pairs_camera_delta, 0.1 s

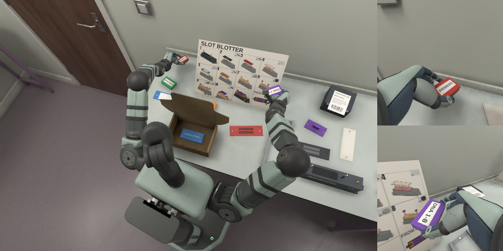R 396 -146 1132, -16 -34 92, 94 -34 4, 52, tips 13 -4 105, 13 83 105, 5 38 53, -9 36 47. L -40 -369 1387, 79 0 61, 32 85 -42, 25, tips 14 -12 105, 12 -63 105, 5 -38 53, -9 -36 47. Base. Camera 1184, -11 -40 -91

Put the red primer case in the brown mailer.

R: position x=+1 y=-2 z=+2 rotation rx=-0.1 ry=+0.0 rz=+0.0 grip=-15 thumb thumb_x=+1 thumb_y=+23 thumb_z=+1 index index_x=+0 index_y=-22 index_z=+1 middle middle_x=+0 middle_y=+0 middle_z=+0 ring ring_x=+0 ring_y=+0 ring_z=+0 | L: position x=+1 y=-1 z=+2 grip=-15 thumb thumb_x=+1 thumb_y=-10 thumb_z=-1 index index_x=+1 index_y=+9 index_z=-2 middle middle_x=+0 middle_y=+0 middle_z=+0 ring ring_x=+0 ring_y=+0 ring_z=+0 | base forward=-13 left=-2 turn_left=+0.4
